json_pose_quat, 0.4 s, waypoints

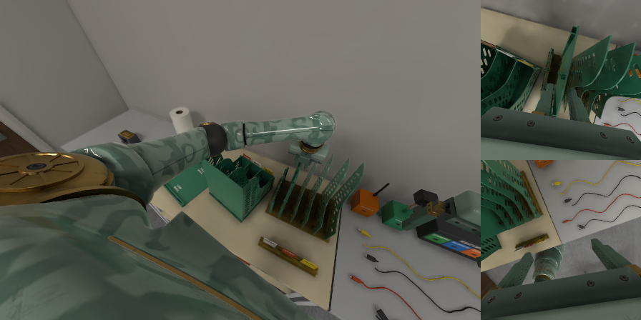R 407 -234 386, 0 0 -100, 0 -100 0, 110. L 545 93 279, 25 4 -97, 14 -99 0, 28. Base. Head 36 48. Camera 88 46 739, 54 39 -74, 59 -81 0
{"right": {"position": [0.407, -0.234, 0.386], "rotation": [0.000, -1.000, 0.000, 0.001], "gripper": 0.110}, "left": {"position": [0.545, 0.093, 0.279], "rotation": [0.010, -0.989, -0.071, -0.128], "gripper": 0.028}, "base": [0.000, 0.000, 0.000], "head": [0.628, 0.838]}

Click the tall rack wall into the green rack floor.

{"left": {"position": [0.544, 0.093, 0.261], "rotation": [0.009, -0.989, -0.071, -0.129]}}
